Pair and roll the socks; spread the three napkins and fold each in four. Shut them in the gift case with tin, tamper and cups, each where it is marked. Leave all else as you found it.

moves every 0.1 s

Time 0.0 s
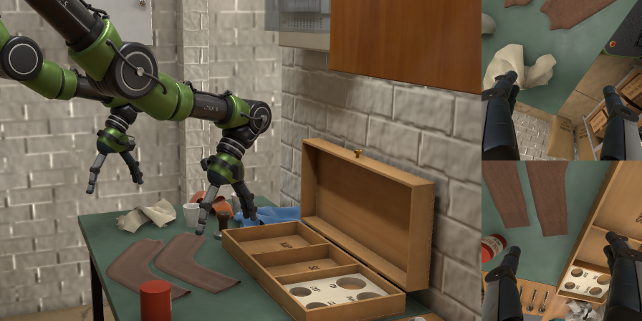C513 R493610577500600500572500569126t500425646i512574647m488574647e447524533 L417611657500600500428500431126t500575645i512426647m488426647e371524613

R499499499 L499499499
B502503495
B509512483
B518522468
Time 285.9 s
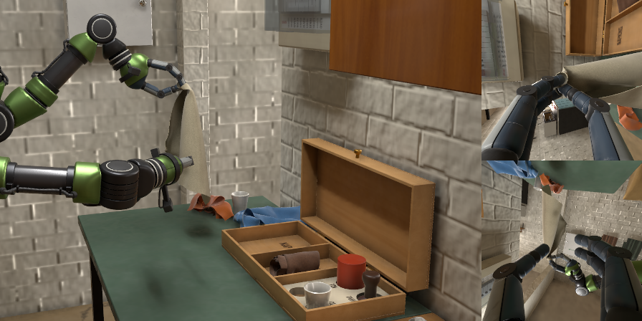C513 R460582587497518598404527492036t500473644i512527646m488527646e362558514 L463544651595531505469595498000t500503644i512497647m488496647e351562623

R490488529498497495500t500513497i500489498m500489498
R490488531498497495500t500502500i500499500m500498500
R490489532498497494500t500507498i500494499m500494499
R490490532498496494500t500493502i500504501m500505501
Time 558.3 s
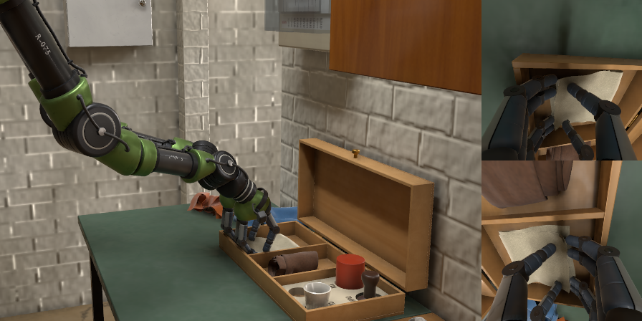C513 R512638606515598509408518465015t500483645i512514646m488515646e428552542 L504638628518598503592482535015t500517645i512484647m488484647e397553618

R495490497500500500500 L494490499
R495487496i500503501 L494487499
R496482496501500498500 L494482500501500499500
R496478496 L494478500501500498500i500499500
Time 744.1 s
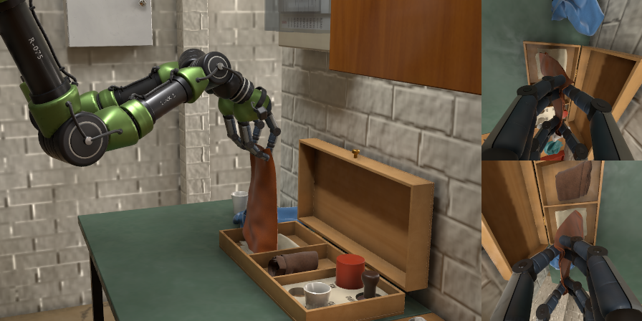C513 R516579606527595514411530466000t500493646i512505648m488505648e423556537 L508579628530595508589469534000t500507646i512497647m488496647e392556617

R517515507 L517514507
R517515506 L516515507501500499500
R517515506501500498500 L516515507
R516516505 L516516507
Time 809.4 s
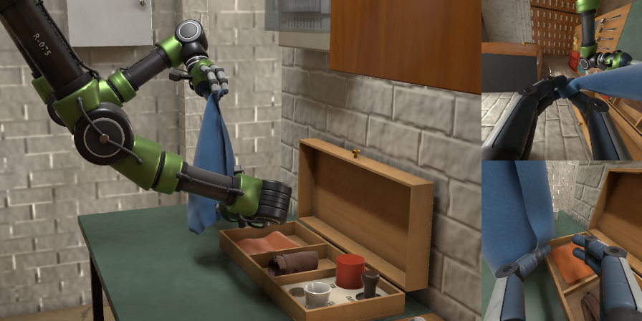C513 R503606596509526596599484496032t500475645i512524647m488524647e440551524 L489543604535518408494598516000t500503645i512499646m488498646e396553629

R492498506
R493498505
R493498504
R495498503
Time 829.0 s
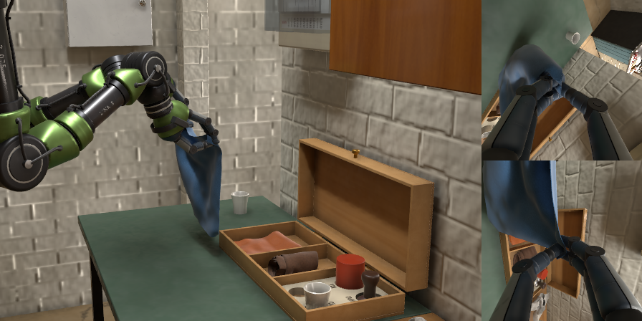C513 R484570602571547552538412528000t500495645i512502648m488500647e400562518 L467568649551577537534442574000t500500644i512494649m488497646e350562617

L500500498489484488500
L499500498489484488500
L499499498488484488500
L499499499488484488500
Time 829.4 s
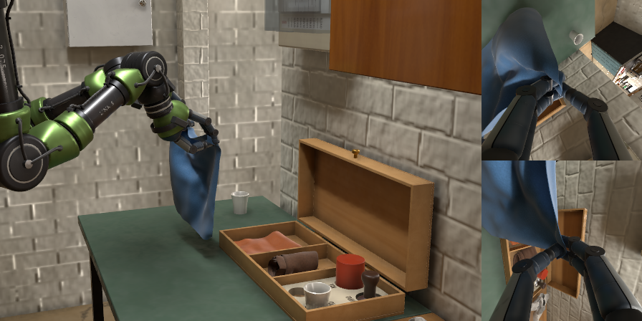C513 R484570602571547552538412528000t500495645i512502648m488500647e400562518 L467568649555575537511449586000t500500644i512494649m488498646e352562617

L499500499487485488500
L499500499487485488500
L499500499486485488500
L499499499486485488500
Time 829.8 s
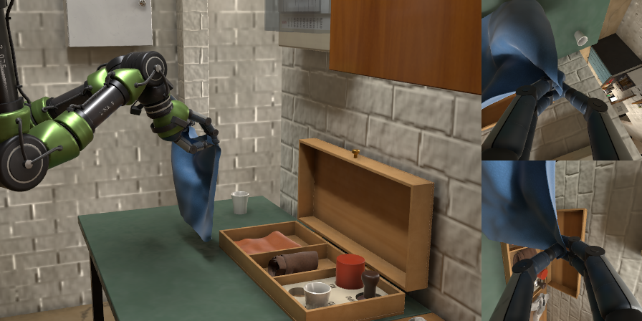C513 R484570602571547552538412528000t500495645i512502648m488500647e400562518 L467568649559572536489463592000t500500644i512494649m488498646e354562617

L499499499486486488500
L499499499486486488500
L498499500486486488500
L498500500485487488500
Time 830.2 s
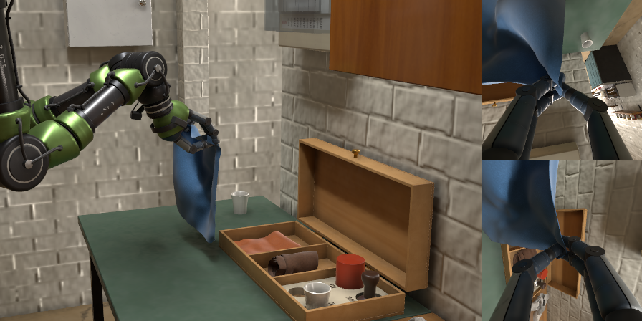C513 R484570602571547552538412528000t500495645i512502648m488500647e400562518 L467568648564569535469482593000t500500644i512494649m488498646e356562617

L498500501485487488500
L498500501484488488500
L498500501484488489500
L498500501483488489500
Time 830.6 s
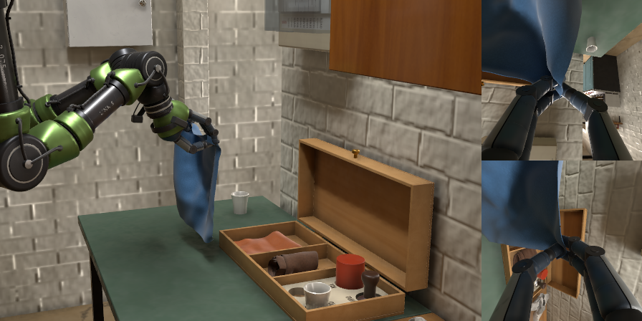C513 R484570602571547552538412528000t500495645i512502648m488500647e400562518 L467568649568566532455504589000t500500644i512494649m488498646e356562617

L498500502483489489500
L498500502483489489500
L498500502483489489500
L497500503482489489500
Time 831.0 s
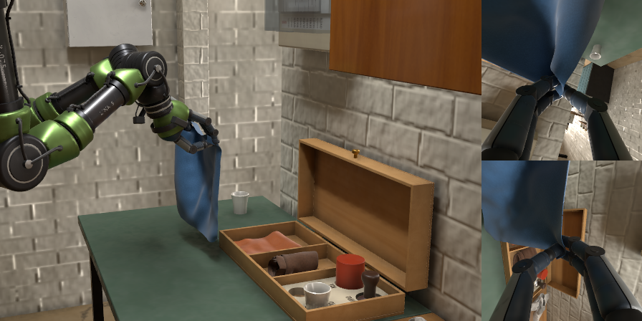C513 R484570602571547552538412528000t500495645i512502648m488500647e400562518 L466568649573563528445528579000t500500644i512494648m488498646e356562617

L497500503482490489500
L497500503482490490500
L497500502481490490500
L498500502481490491500
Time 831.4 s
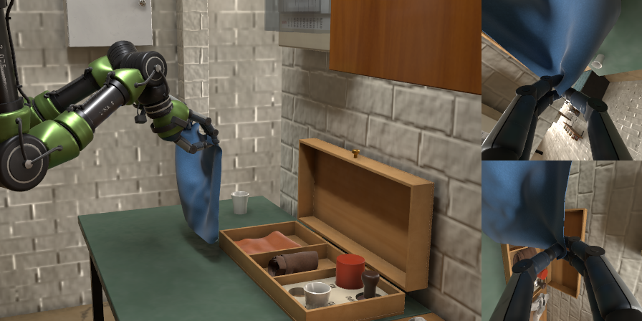C513 R484570602571547552538412528000t500495645i512502648m488500647e400562518 L466569650577559524442550564000t500500644i512494648m488498646e355562617

L498500502481491491500
L498500503481491491500
L497500503480492491500
L497500503480492491500
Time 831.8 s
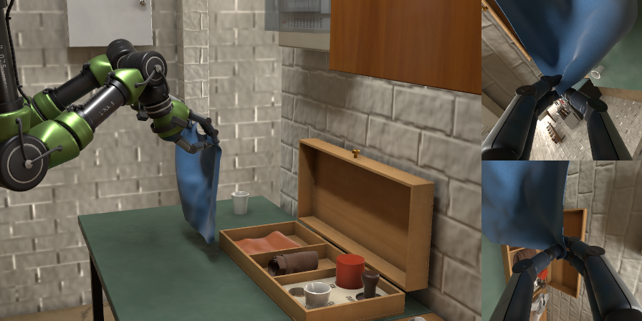C513 R484570602571547552538412528000t500495645i512502648m488500647e400562518 L466569651581555520442569544000t500500644i512495648m488498646e354562616

L497500503480492491500
L498501503480492492500
L498501503479492492500
L498501503479493493500
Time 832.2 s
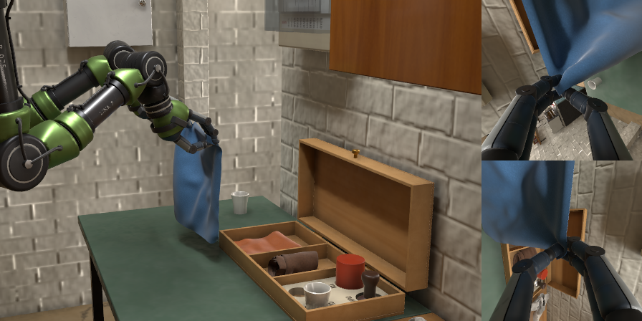C513 R484570603571547552538412528000t500495645i512502648m488500647e400562518 L465569652584551515446582521000t500499644i512495648m488498646e353562616

L497501503481494493500
L497501503484495494500
L498500502487496496500
L498500502491497497500
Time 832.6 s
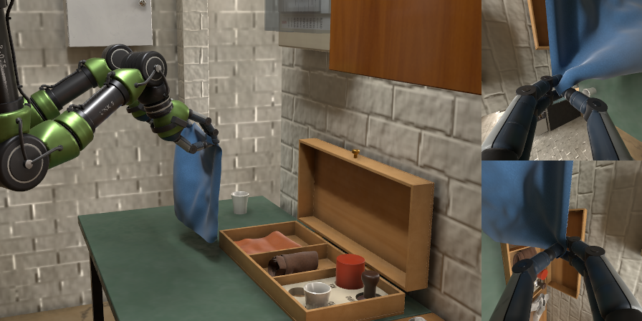C513 R484570603571547552538412528000t500495645i512502648m488500647e400562518 L465570653587548510452588500000t500499644i512495648m488498646e353562615

L499500501494498498500
L499500501
hold
hold
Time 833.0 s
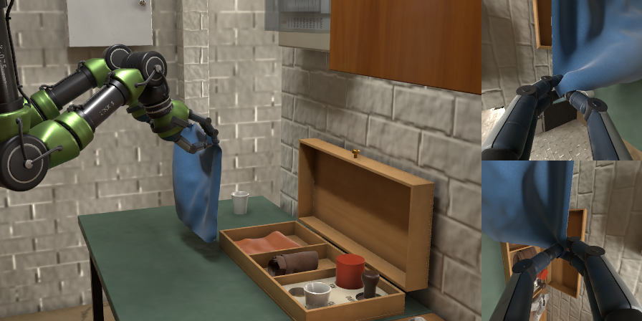C513 R484570603571547552538412528000t500495645i512502648m488500647e400562518 L465570653588547509453588495000t500499644i512495648m488498646e353562615

hold
hold
hold
hold
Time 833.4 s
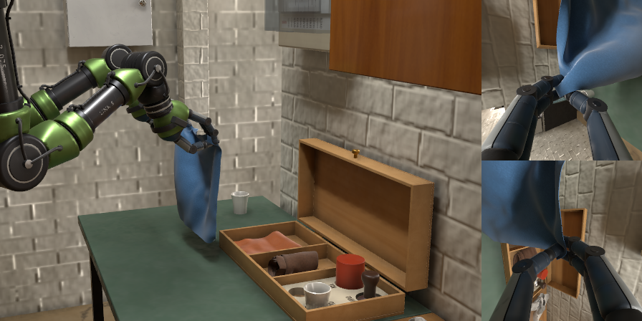C513 R484570602571547552538412528000t500495645i512502648m488500647e400562518 L465570654588547509453588495000t500499644i512496648m488498646e353562615

hold
hold
hold
hold
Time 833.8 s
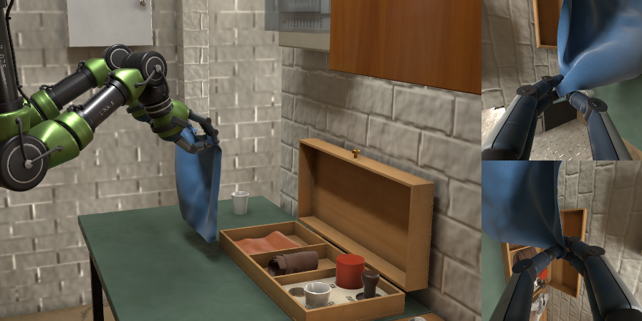C513 R484570602571547552538412528000t500495645i512502648m488500647e400562518 L465570654588547509453588495000t500499644i512496648m488498646e353562615

hold
hold
hold
L499499499
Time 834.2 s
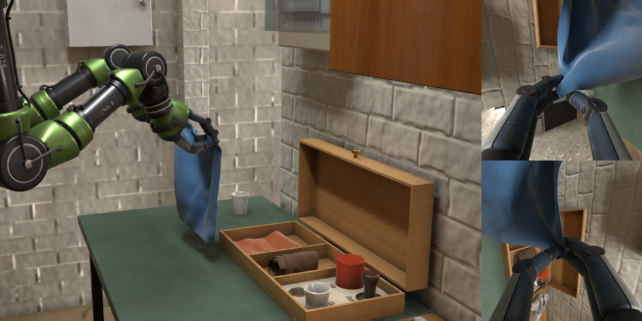C513 R484570602571547552538412528000t500495645i512502648m488500647e400562518 L465570654588547509453588495000t500499644i512496648m488498646e353562615

hold
hold
hold
hold
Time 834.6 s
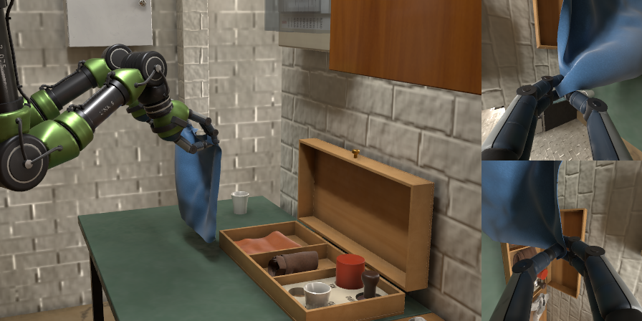C513 R484570602571547552538412528000t500495645i512502648m488500647e400562518 L465570654588547509453588495000t500499644i512496648m488498646e353562615

hold
hold
L499499499502502501500
L500499498504504502500
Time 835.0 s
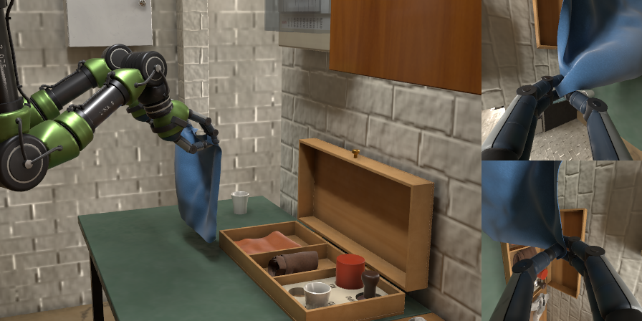C513 R484570602571547552538412528000t500495645i512502648m488500647e400562518 L465570654588547509453588495000t500499644i512496648m488498646e353562615

R500500499 L501499498506507503500
L501499498508510504500
R501500499 L502499497511513505500
R501500499 L502498497513516505500
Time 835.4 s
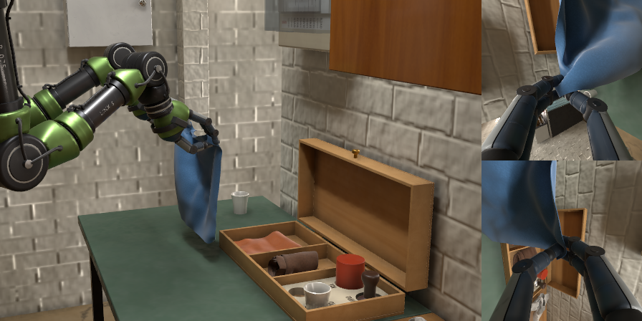C513 R484570602571547552538412528000t500495645i512502648m488500647e400562518 L465570653586550504450586508000t500499644i512496648m488498646e355562616

L502498497515517505500
R500501498 L502498497515518505500
R500501498 L502499498515518504500
R501501498 L502499498515518504500
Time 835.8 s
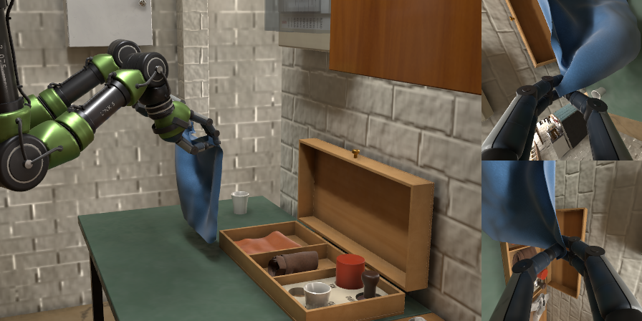C513 R485571602571547552538412528000t500495645i512502648m488500647e400562518 L466569652583555495449580533000t500499644i512496648m488497646e358562617

R501501499 L502499498516518503500
L502499498516519502500
R501501499 L501499498516519501500
L501499499515519501500
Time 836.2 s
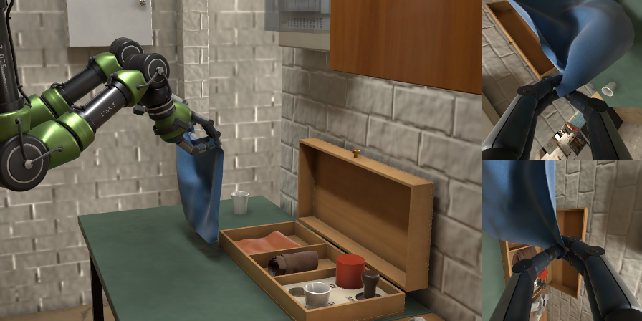C513 R485571602571547552538412528000t500495645i512502648m488500647e400562518 L467569652580559488457570557000t500499644i512496648m488497647e359562618

L501500499515519501500
R500500498 L501500499515518500500
R501501498499500501500 L501500499516518499500
R501502498 L501499499516518499500
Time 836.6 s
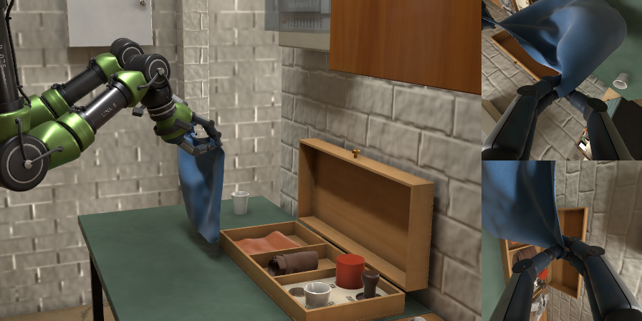C513 R486571602571548552539412528000t500495645i512502648m488500647e400562518 L468570651576562481472558576000t500499644i512496648m488497647e359562618

R501501498 L500499500516519499500
R501501498 L500500500515519498500
R501501498 L500500500515518498500
R501501498 L500500500515518497500
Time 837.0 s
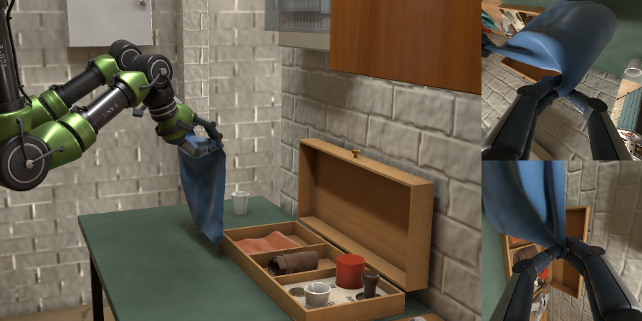C513 R487572601571549552539413529000t500495645i512502648m488500647e400562518 L468570651572565476491543590000t500499644i512497648m488497647e358562617

R501501498 L500500500514516497500
R501501498 L500500500512514497500
L500500500510510498500
R500501499 L499499500508508498500
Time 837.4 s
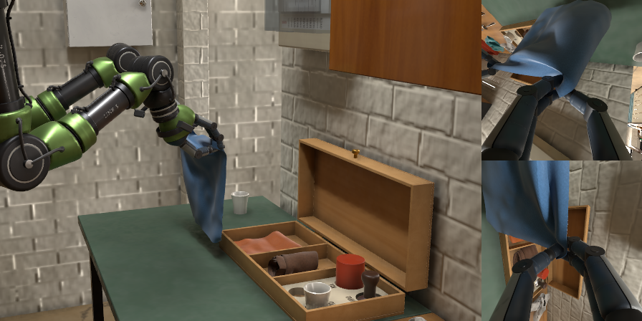C513 R487573601571549552539413529000t500495645i512502648m488500647e400562518 L469570651570567474508529595000t500499644i512497648m488497647e356562616

hold
hold
hold
L499500499
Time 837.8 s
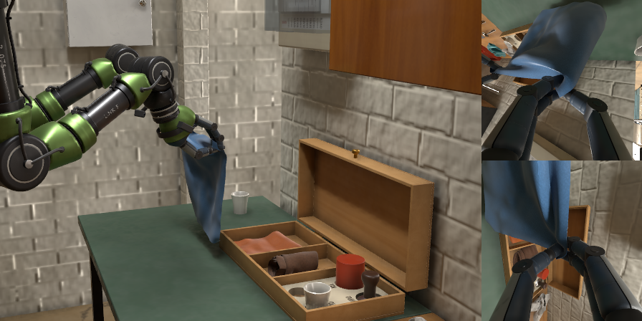C513 R487573601571549552539413529000t500495645i512502648m488500647e400562518 L468570652570567474512525596000t500499644i512497648m488497647e355562616

hold
hold
hold
hold
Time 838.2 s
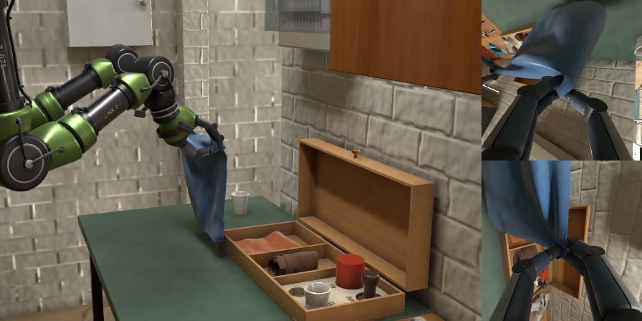C513 R487573601571549552539413529000t500495645i512502648m488500647e400562518 L468570651570567474512525596000t500499644i512497648m488497647e355562616

L499499499
hold
hold
hold
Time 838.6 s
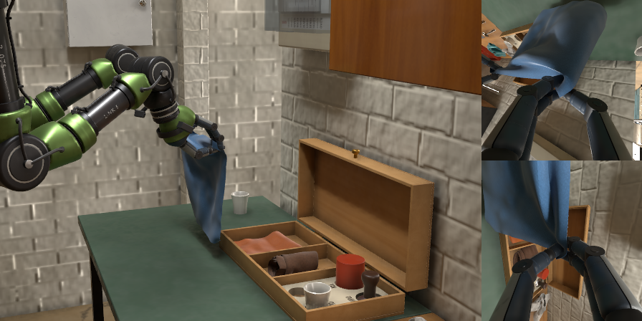C513 R487573601571549552539413529000t500495645i512502648m488500647e400562518 L468570651570567474512525596000t500499644i512497648m488497647e355562616

R502501500 L501501500501501500500
R504504501 L504504501
R505509502 L505509502502503499500
R504514501 L505514502503503499500
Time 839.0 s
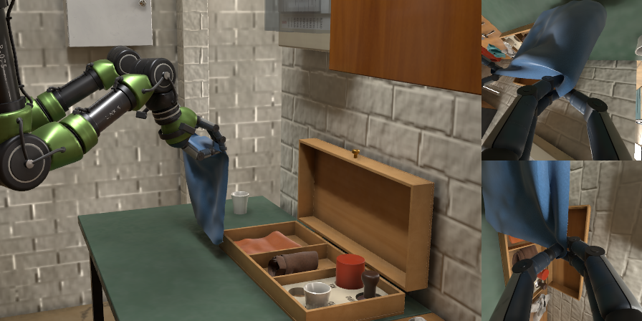C513 R489574601571549552539413529000t500495645i512502648m488500647e401562519 L470572652569567473514524596000t500499644i512497648m488497647e356562616

R499519499 L498519500504504499500
R492522496499500501500 L491522497505504498500
R485523493498500502500 L484523494505504499500
R481521492498500502500 L480521493505503499500
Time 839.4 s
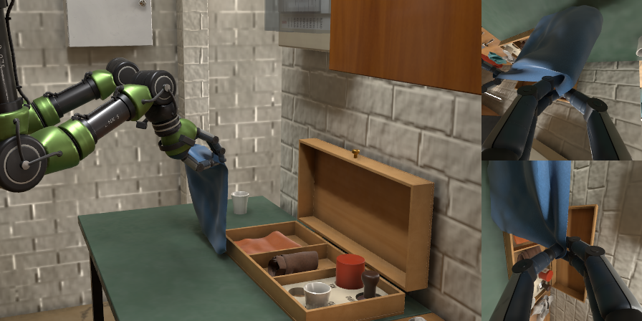C513 R487581601570550551540413529000t500495645i512502648m488500647e399562516 L468579651569567473518520596000t500499644i512497648m488497647e351562614

R480521491498500503500 L479520492505502499500
R480520492 L479520492505502499500
R480521492499500503500 L479521491505502499500
R480521492498500503500 L479521492505503499500
